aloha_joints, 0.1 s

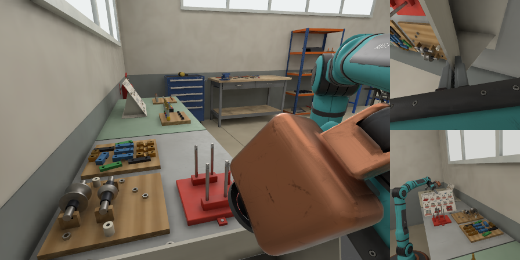R joints -53 3 87 -38 96 45, 531 399 1097, 42 -45 -79, 0 87 -50, 3. Base. Camera 667 551 1282, -23 -91 -34, -97 25 -1
[-0.926, 0.049, 1.525, -0.660, 1.676, 0.778, 0.02, 0.000, 0.000, 0.000]

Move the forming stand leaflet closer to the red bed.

[-0.924, 0.047, 1.525, -0.659, 1.678, 0.773, 0.00, 0.000, 0.000, -0.001]
